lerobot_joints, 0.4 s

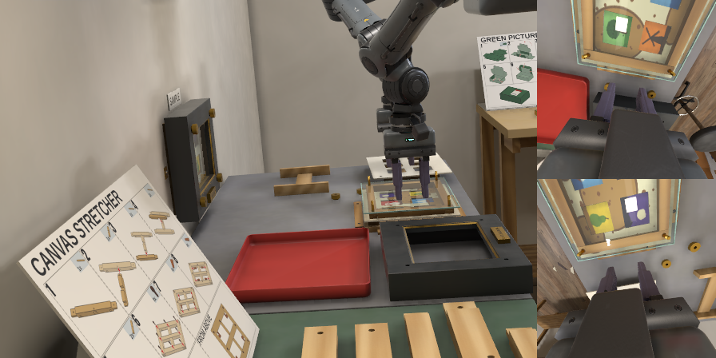R joints 76 9 -115 115 -70 -24 105, 259 -21 964, 1 0 -100, 100 0 1, 40. L joints 74 64 -117 130 -61 -31 60, 257 283 965, 0 0 -100, -100 -1 0, 40. Torso joints 594. Base. Camera 358 1791 1349, 11 -97 -22, -99 -9 -10
{"right_j1.pos": 76.2, "right_j2.pos": 8.8, "right_j3.pos": -115.0, "right_j4.pos": 114.8, "right_j5.pos": -70.4, "right_j6.pos": -24.0, "right_j7.pos": 104.7, "right_grip.pos": 42, "left_j1.pos": 74.2, "left_j2.pos": 63.8, "left_j3.pos": -116.6, "left_j4.pos": 129.9, "left_j5.pos": -60.9, "left_j6.pos": -30.8, "left_j7.pos": 60.1, "left_grip.pos": 42, "t1.pos": 594.0, "forward.pos": 0.0, "left.pos": 0.0, "turn_left.pos": 0.0}

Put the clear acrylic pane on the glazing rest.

{"right_j1.pos": 75.4, "right_j2.pos": 8.6, "right_j3.pos": -115.5, "right_j4.pos": 113.8, "right_j5.pos": -69.8, "right_j6.pos": -24.5, "right_j7.pos": 103.7, "right_grip.pos": 42, "left_j1.pos": 73.3, "left_j2.pos": 63.2, "left_j3.pos": -116.7, "left_j4.pos": 128.9, "left_j5.pos": -59.7, "left_j6.pos": -31.2, "left_j7.pos": 59.2, "left_grip.pos": 42, "t1.pos": 593.8, "forward.pos": 0.0, "left.pos": 0.0, "turn_left.pos": 0.0}
